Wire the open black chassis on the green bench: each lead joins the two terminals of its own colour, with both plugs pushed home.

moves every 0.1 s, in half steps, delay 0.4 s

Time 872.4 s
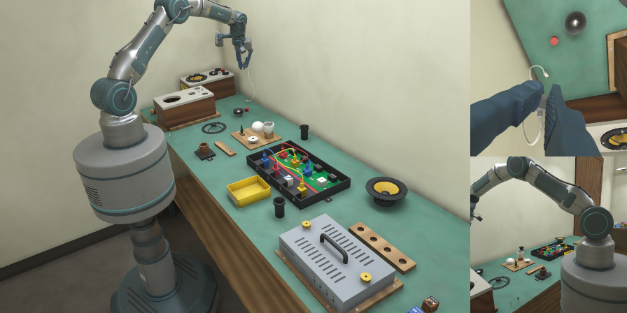C531 R497632703503595531401498514009e435543614

R498418506
R499432497
R499448496
R499474497
hold
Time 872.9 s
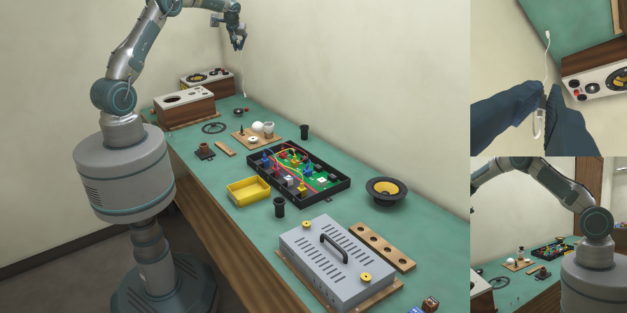C531 R493611716505586551404490525009e430535611

hold
hold
R499496497
hold
hold
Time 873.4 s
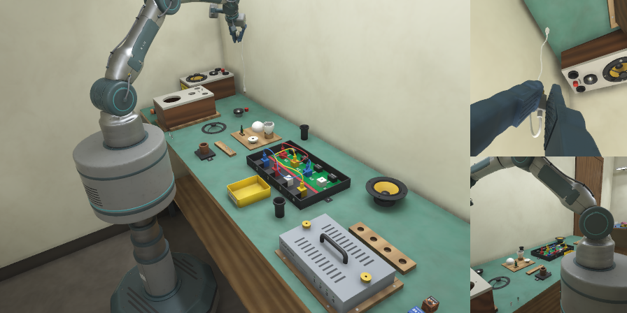C531 R493603715505586551404490525009e429533610

hold
hold
hold
hold
hold
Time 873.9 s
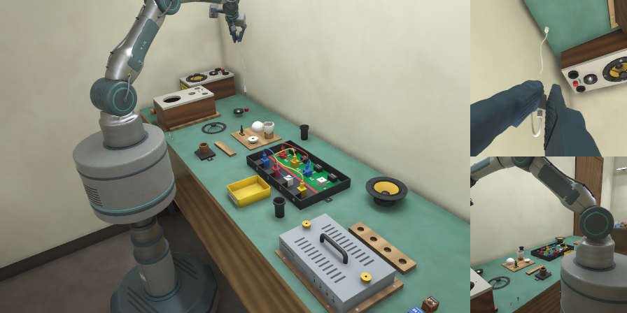C531 R494603715505586551404490525009e429533610

hold
hold
hold
hold
hold
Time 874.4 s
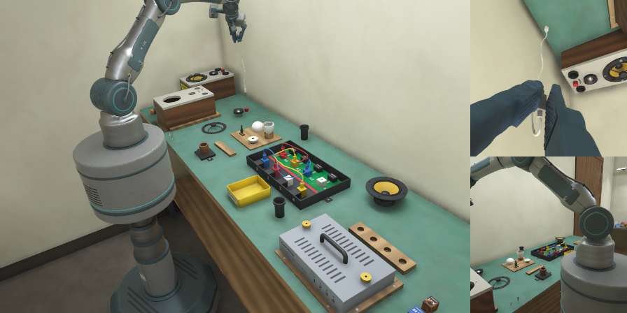C531 R494603715505586551404490525009e429533610

hold
hold
hold
hold
hold
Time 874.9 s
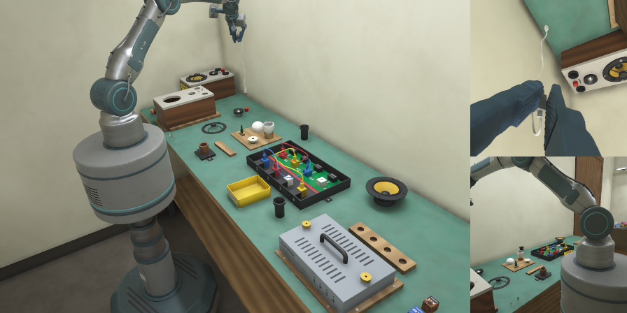C531 R494603715505586551404490525009e429533610

R496496492500498500500
R494496485
R493492477500496500500
R492490468500492500500
R490490454500490500500
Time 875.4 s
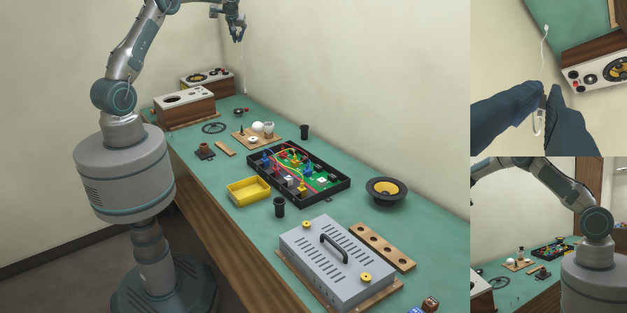C531 R494603715505586551404490525009e429533610

R485488444500488500500
R482486433498484499500
R479484424498482499500
R476484414500478500500
R474482405499474502500
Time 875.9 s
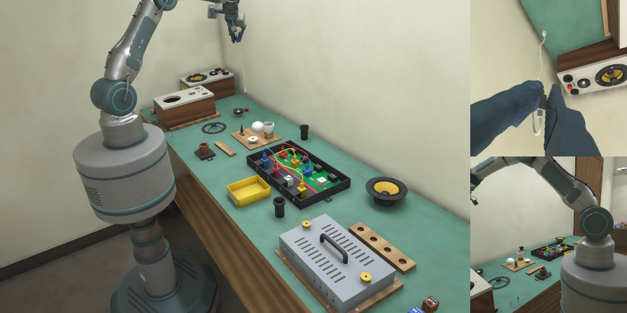C531 R492601708502586552402490519009e428529605

R473482396497472501500
R471482391497472501500
R469482391498470499500
R469482391498468499500
R469484391497466501500
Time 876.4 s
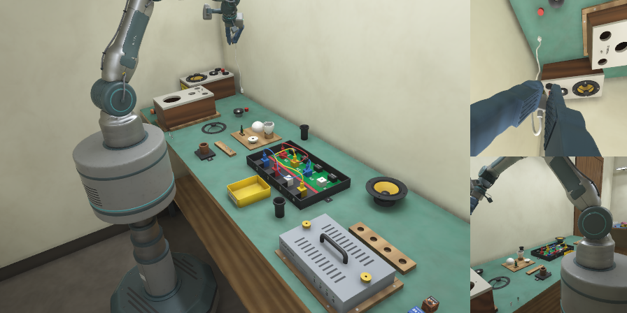C531 R486598687492585552400491500009e423519592

R469486391497466501500
R469488389497466501500
R469488389497466501500
R469488389496466501500
R469490389496466501500
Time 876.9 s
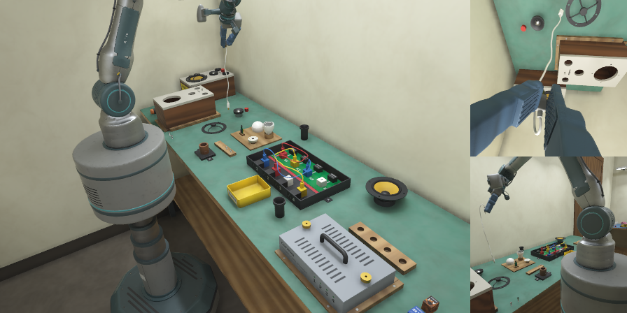C531 R479594659479585548404491473009e417511578

R467492388497466501500
R469494389498466499500
R469494389498466499500
R469496389496468501500
R470500387496468501500
